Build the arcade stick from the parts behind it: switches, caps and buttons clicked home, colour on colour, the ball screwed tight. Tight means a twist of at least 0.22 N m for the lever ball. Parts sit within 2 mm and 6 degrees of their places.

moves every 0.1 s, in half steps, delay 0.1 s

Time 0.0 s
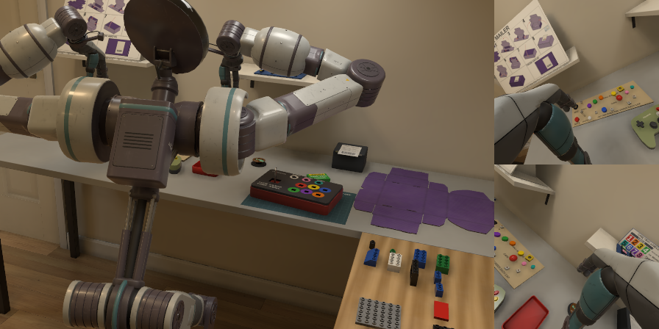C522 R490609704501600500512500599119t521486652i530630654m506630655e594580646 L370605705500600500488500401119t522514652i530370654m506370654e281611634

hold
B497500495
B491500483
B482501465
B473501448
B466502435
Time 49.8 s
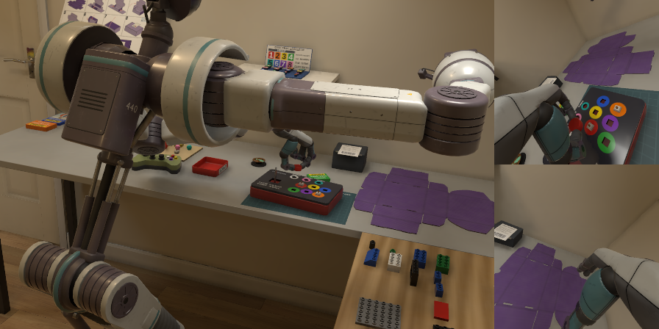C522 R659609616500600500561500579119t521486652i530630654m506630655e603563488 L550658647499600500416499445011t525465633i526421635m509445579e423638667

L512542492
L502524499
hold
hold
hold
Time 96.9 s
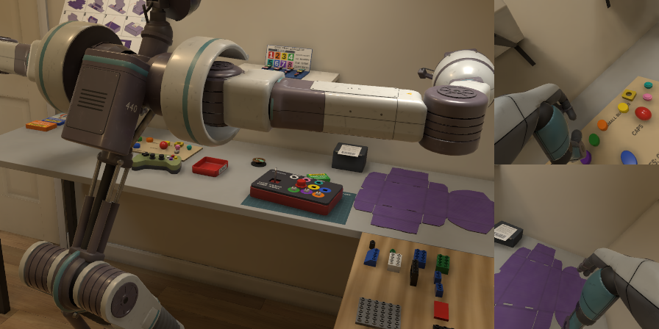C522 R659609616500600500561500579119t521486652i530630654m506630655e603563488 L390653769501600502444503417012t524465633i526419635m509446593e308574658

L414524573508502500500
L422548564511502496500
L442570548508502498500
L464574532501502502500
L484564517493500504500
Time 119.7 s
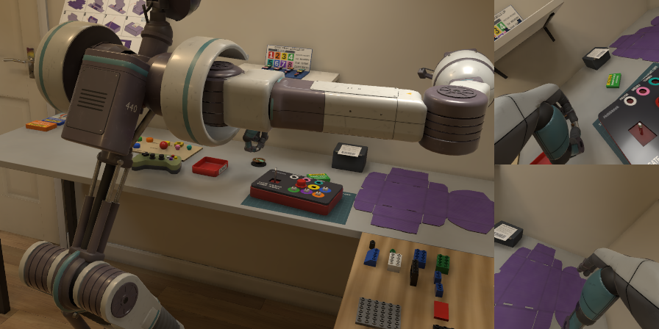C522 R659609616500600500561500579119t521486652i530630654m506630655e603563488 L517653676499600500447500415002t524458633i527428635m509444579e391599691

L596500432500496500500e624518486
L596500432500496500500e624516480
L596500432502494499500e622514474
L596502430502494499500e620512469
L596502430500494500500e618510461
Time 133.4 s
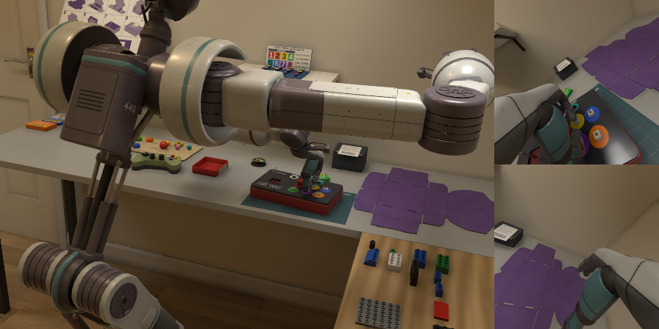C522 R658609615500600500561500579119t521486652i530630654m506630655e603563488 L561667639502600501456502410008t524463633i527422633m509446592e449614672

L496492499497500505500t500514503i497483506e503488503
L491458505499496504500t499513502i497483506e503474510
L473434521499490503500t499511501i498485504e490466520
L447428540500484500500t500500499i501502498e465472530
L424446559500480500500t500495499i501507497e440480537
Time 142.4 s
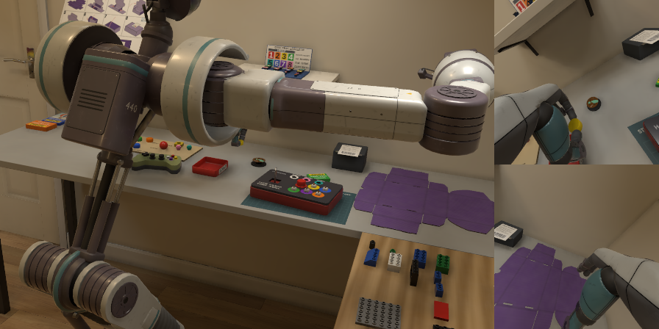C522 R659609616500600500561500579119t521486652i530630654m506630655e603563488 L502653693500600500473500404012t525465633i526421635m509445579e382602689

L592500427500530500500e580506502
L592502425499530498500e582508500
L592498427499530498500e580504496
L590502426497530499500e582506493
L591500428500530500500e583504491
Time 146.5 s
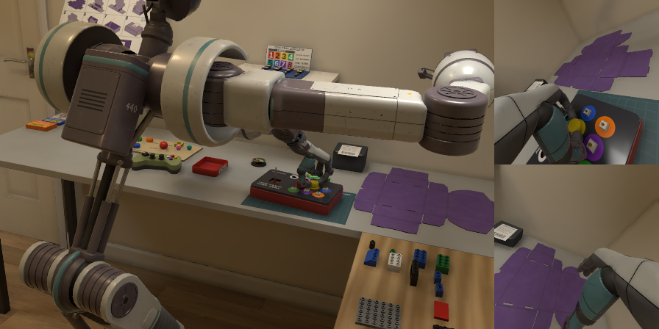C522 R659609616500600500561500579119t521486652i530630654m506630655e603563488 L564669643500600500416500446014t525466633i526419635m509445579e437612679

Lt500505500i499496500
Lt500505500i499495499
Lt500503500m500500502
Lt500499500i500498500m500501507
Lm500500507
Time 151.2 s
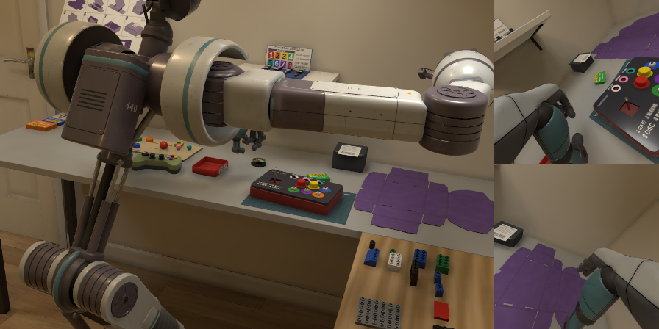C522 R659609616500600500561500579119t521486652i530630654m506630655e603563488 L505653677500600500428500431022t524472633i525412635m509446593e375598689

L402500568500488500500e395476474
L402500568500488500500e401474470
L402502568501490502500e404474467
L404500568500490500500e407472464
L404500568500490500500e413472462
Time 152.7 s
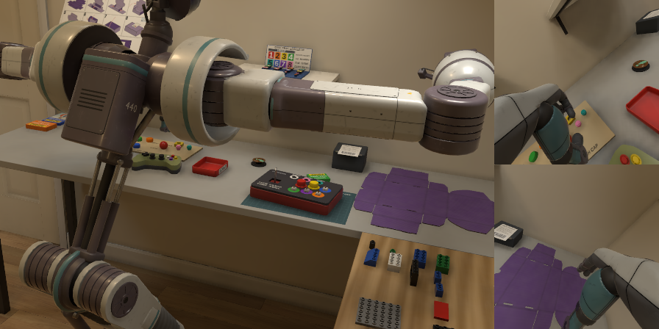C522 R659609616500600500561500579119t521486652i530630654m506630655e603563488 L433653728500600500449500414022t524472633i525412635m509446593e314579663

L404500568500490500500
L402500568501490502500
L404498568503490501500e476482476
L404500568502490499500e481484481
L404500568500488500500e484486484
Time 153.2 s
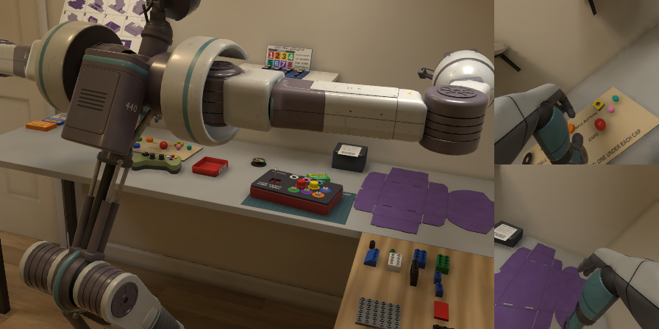C522 R659609616500600500561500579119t521486652i530630654m506630655e603563488 L409653746500600500456500410022t524472633i525412635m509446593e307575656

L401504567500488500500
L405512565500490500500
L412530561500490500500
L425554555502490499500
L444574541503490501500
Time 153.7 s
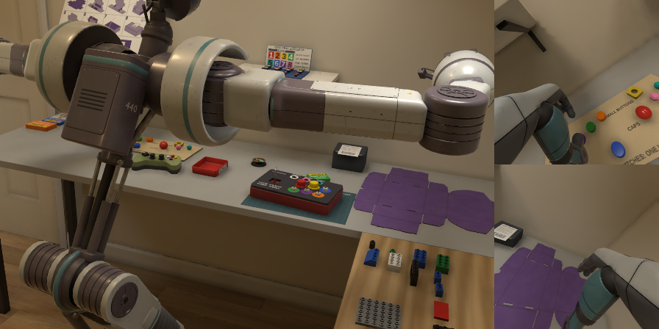C522 R659609616500600500561500579119t521486652i530630654m506630655e603563488 L386655762501600499465500406022t524472633i525412635m509446593e304574653

L468576525
L487564511501496502500
L497544503
L500524500
hold
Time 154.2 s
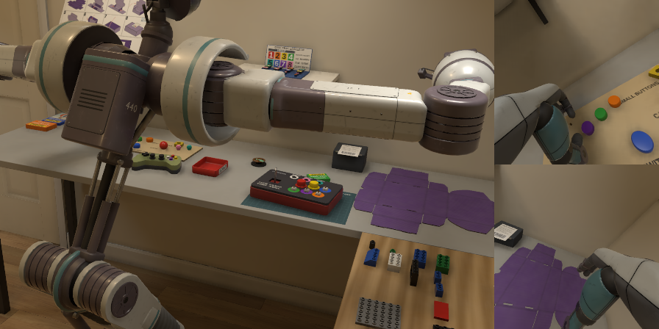C522 R659609616500600500561500579119t521486652i530630654m506630655e603563488 L377671768500600499470499405022t524472633i525412635m509446593e307578656

hold
hold
hold
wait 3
L510510497
L517520495
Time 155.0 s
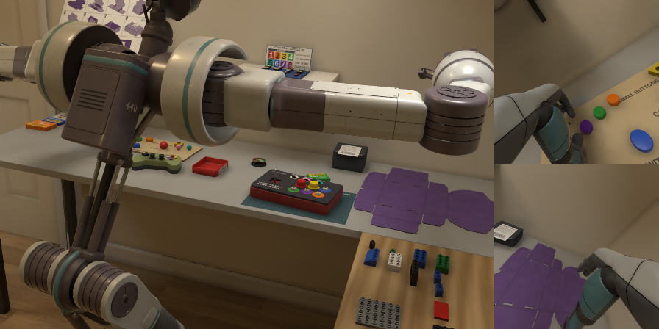C522 R659609616500600500561500579119t521486652i530630654m506630655e603563488 L377672768500600500470500405022t524472633i525412635m509446593e307579656

L521530493e509504510
L513530496
L508526498
L504518499
hold
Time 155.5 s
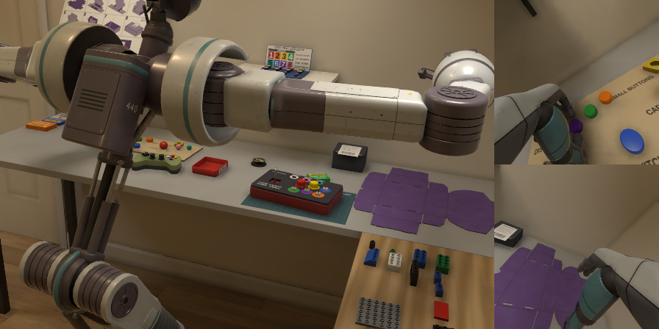C522 R659609616500600500561500579119t521486652i530630654m506630655e603563488 L381679767500600500470500405022t524472633i525412635m509446593e309580658

L500504500
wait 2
Lt499498500i500503500
Lt500497500i501504500
Lt500496500i501504501
Li500504501
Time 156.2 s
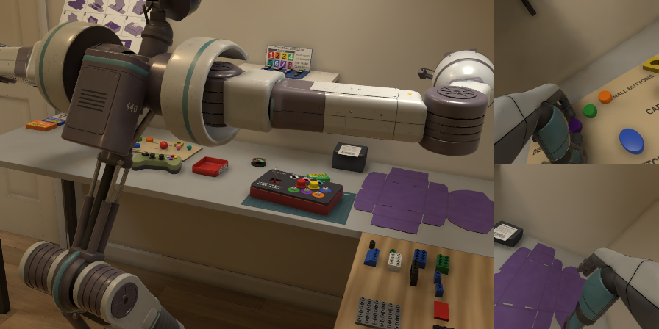C522 R659609616500600500561500579119t521486652i530630654m506630655e603563488 L381679767500600500470500405019t524470633i525415635m509446593e309581658

Lt500497500i500504501
Li500505500
Li500502500
Lt500498499i500503499m500500499
Lt501494497i501506497m500501496
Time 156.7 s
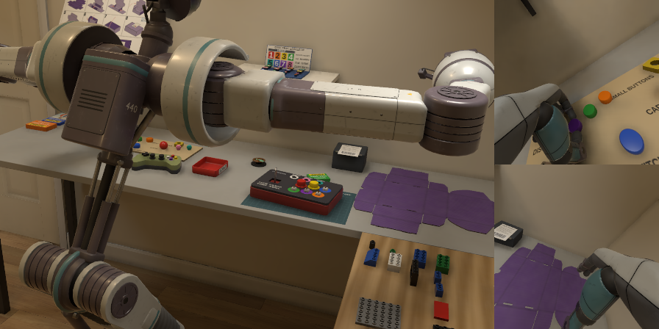C522 R659609616500600500561500579119t521486652i530630654m506630655e603563488 L381679767500600500470500405014t524467634i526419635m509446593e309581658

Lt501490496i502509496
L500498500t501491497m500500496
L500488500t501490497i502510497m500500496
L500470500m500500496
L501450497500502500500m500500496
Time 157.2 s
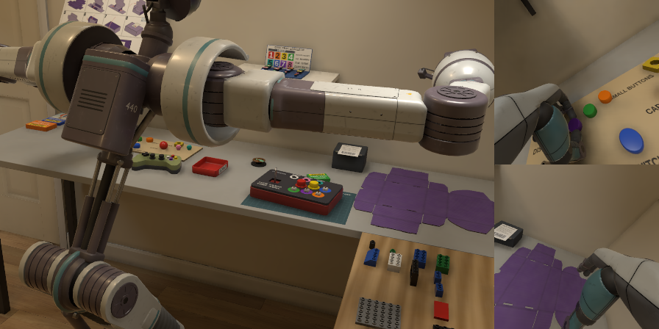C522 R659609616500600500561500579119t521486652i530630654m506630655e603563488 L381679767500600500470500405011t524465632i527421634m509446587e309581658

L508428493500506500500i501510496m500500496
L519410486500510500500
L537408472500514500500m500500496
L558418457500516500500
L574442443500516500500
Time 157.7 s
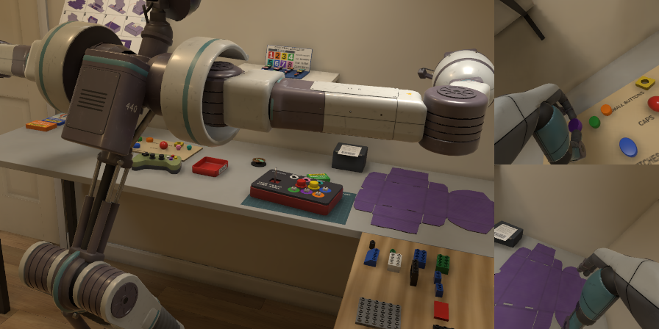C522 R659609616500600500561500579119t521486652i530630654m506630655e603563488 L385661764500600501464500407011t524465633i526421635m509446581e306576654

L588468435500516500500m500498499
L596490430498514501500e507500508
L597498430497514499500e513502515
L597498430497516499500e516504518
L597502428498516501500e519508521
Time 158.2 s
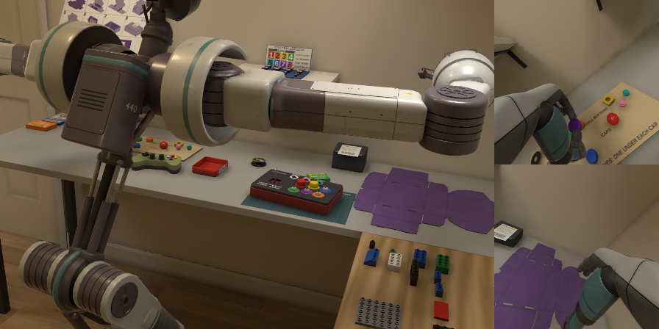C522 R659609616500600500561500579119t521486652i530630654m506630655e603563488 L406653748500600501452501412012t524465633i526421635m509444579e306574655

L597502428500516500500
L597500428500516500500
L597500428499516498500
L597500428497516499500
L595502428498514501500
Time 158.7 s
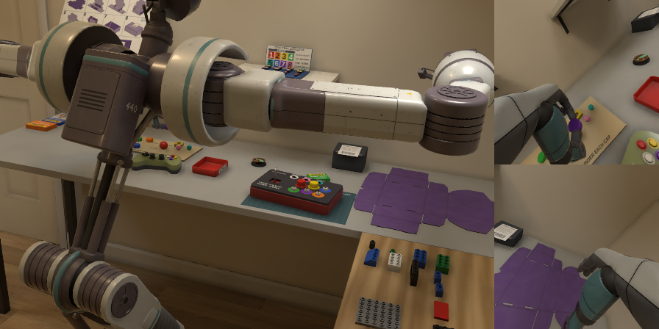C522 R659609616500600500561500579119t521486652i530630654m506630655e603563488 L430653730500600501441501420012t524465633i526421635m509444579e312578661

L597500428500514500500e545518538
L597500428500516500500e550516541
L597500428499516498500e557520541
L595502428498516501500e561526542
L597500428498516501500e566526542
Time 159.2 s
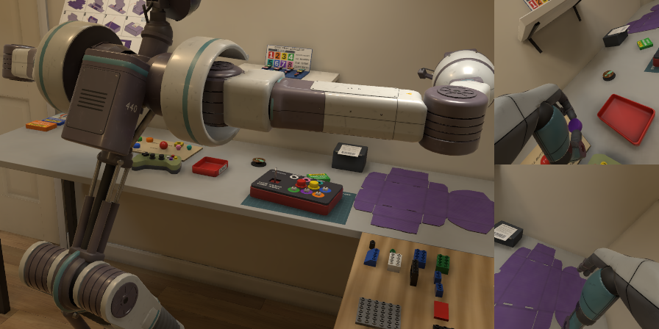C522 R659609616500600500561500579119t521486652i530630654m506630655e603563488 L453653712500600500431500428012t524465633i526421635m509444579e323583670

L597500430500516500500e572526542
L597500428500516500500e576526541
L597500428500516500500e580528540
L597500428500516500500e588526540
L596500426499514498500e591526536
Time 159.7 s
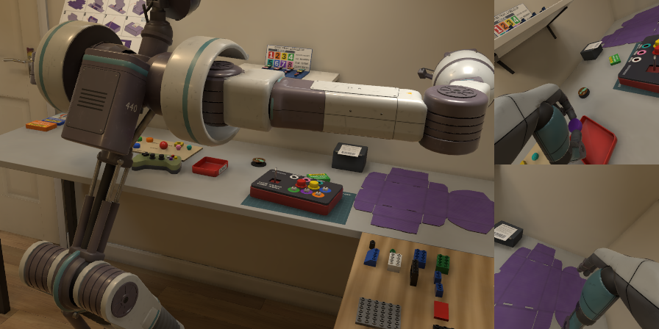C522 R659609616500600500561500579119t521486652i530630654m506630655e603563488 L477653694500600500422500438012t524465633i526421635m509444579e342590680

L597498428499514498500e596524533
L597500428500516500500e601524529
L597500428500516500500e605522526
L597500428500516500500e607522521
L597500428500516500500e608522517
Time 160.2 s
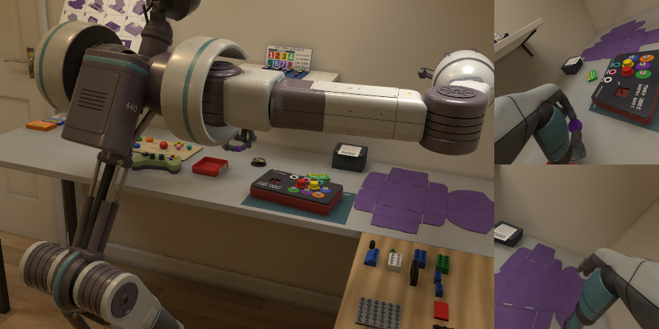C522 R659609616500600500561500579119t521486652i530630654m506630655e603563488 L501653675500600500414500449012t524465633i526421635m509444579e367596688

L595498428500516500500e610518512
L595500428499514498500e611516507
L597500428501514497500e612514503
L597502428502516499500e613514498
L596500426500516500500e613512492
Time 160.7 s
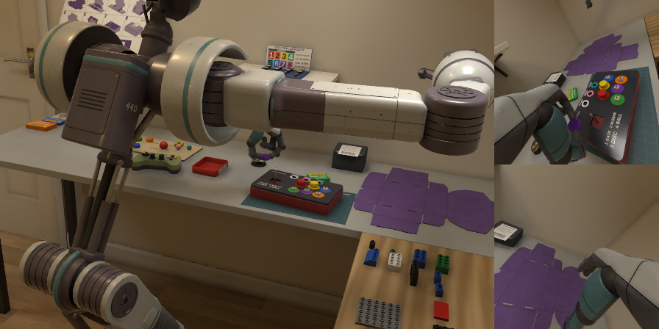C522 R659609616500600500561500579119t521486652i530630654m506630655e603563488 L525653657500600500408500460012t524465633i526421635m509444579e394600691

L594502426500516500500e611510486
L593508429499514498500e607514479
L590520432499514498500e599518475
L576536443499514498500e581524472
L555548460499510498500e555530474
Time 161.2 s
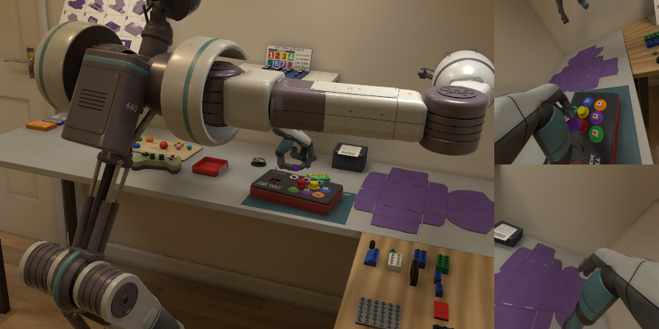C522 R659609616500600500561500579119t521486652i530630654m506630655e603563488 L549655639500600500404499473012t524465633i526421635m509444579e422603687

L531552478499506498500e526528481
L512542492e507522489
L502522499501502497500e499512496
L498510501e497508499
Le497504499
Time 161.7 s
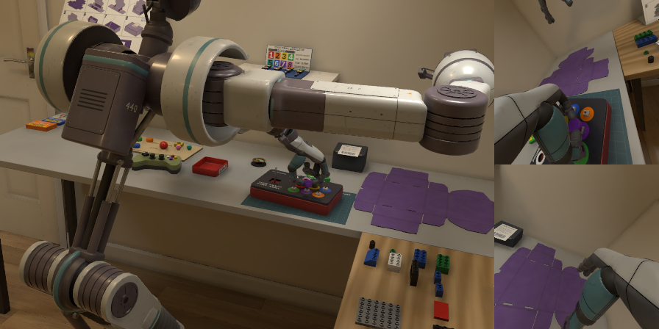C522 R659609616500600500561500579119t521486652i530630654m506630655e603563488 L557665633500600500402500478012t524465633i526421635m509444579e430608683

L500500500500500500500
hold
hold
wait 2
L500504500
L501508497
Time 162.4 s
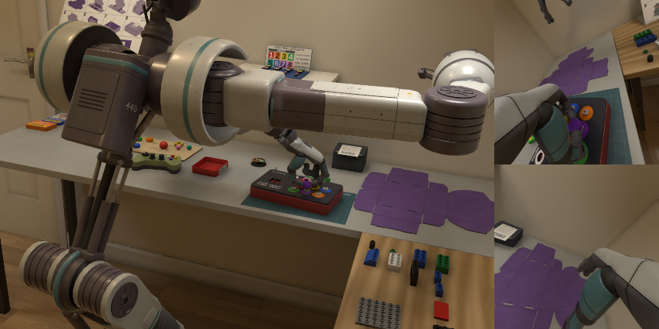C522 R659609616500600500561500579119t521486652i530630654m506630655e603563488 L557665633500600500402500478012t524465633i526421635m509444579e429609683

L501512497
L500512500
L498510501
L498508501
L500506500
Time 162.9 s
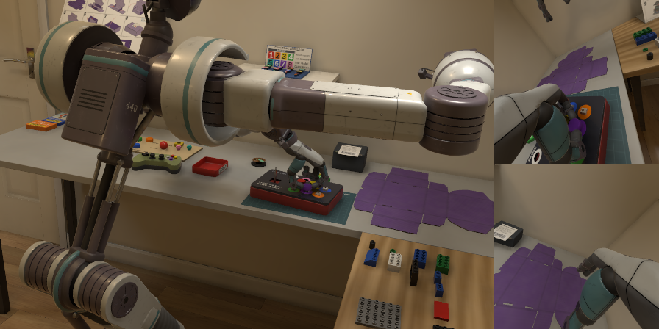C522 R659609616500600500561500579119t521486652i530630654m506630655e603563488 L557668633500600500402500478012t524465633i526421635m509444579e429610682

L500506500
L500504500
hold
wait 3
Lt501495498i501505498
Lt501500500i500501500
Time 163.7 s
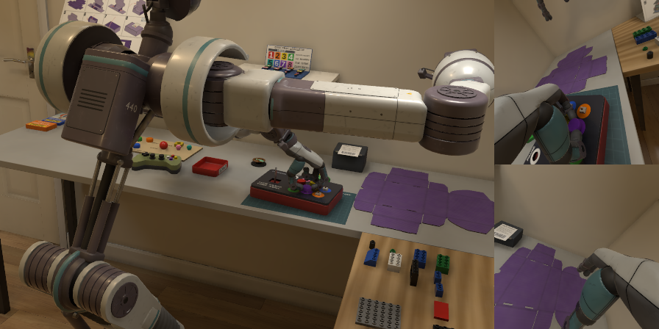C522 R659609616500600500561500579119t521486652i530630654m506630655e603563488 L557669633500600500402500478012t524465633i526421635m509444579e429611682

Lt500501500i500499500
hold
Lt499501500i500499500
Lt500502500
Lt500505500i500496500
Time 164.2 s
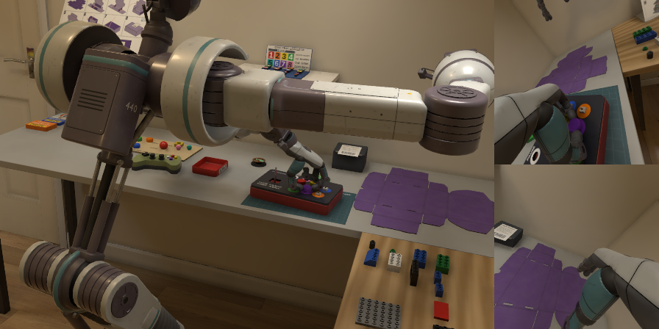C522 R659609616500600500561500579119t521486652i530630654m506630655e603563488 L557669633500600500402500478015t524466633i526419635m509444579e429611682

Lt500505500i499496499
Lt500502500i499496500m500501503
Lt500499500m500501507
Lm500500507
Lm500500508
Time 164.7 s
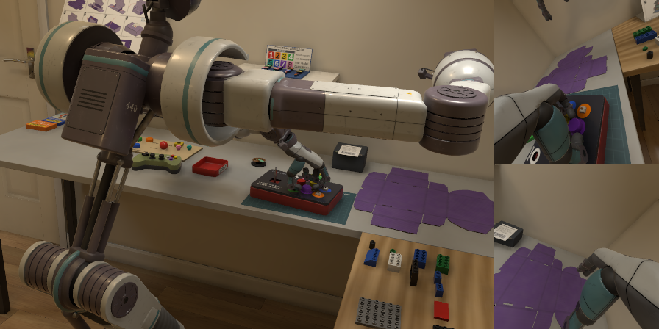C522 R659609616500600500561500579119t521486652i530630654m506630655e603563488 L557669633500600500402500478021t524471633i525414635m509445582e429611682

L500494500m500500507
L500482500m500501505
L491474499m500500503
L475474495
L467484494
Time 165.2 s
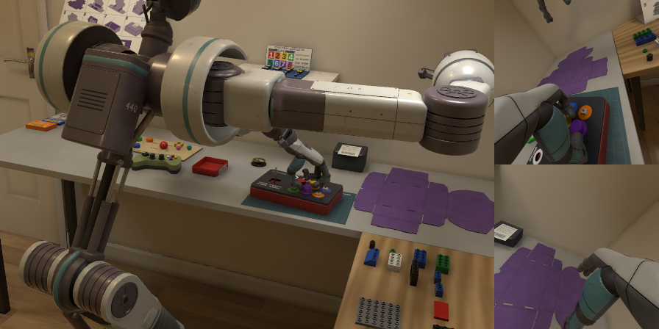C522 R659609616500600500561500579119t521486652i530630654m506630655e603563488 L556666633500600500402500478020t524470633i525414635m509446592e429610682

L468492493
L480500496
hold
hold
L500500500
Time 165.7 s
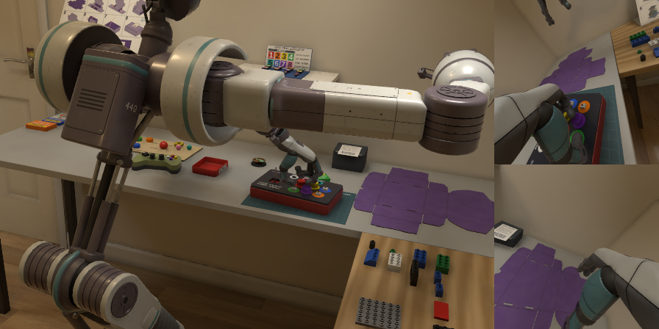C522 R659609616500600500561500579119t521486652i530630654m506630655e603563488 L550664632501600500402501478020t524470633i525414635m509445593e424610684

hold
hold
L500506500e501496502
L500516500
L500526500
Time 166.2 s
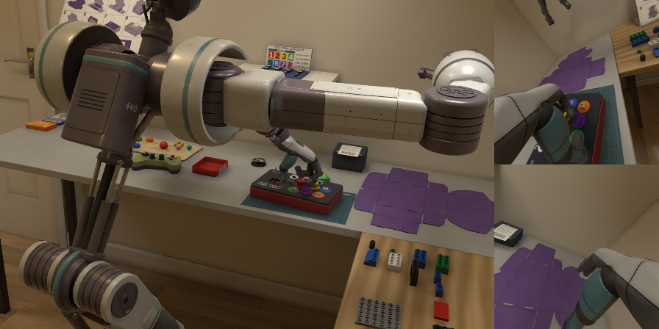C522 R659609616500600500561500579119t521486652i530630654m506630655e603563488 L550664631500600500402500478020t524470633i525414635m509445593e424609684

L500534500
L498536501
L497538499i499498504
Li499498505
Li499497506
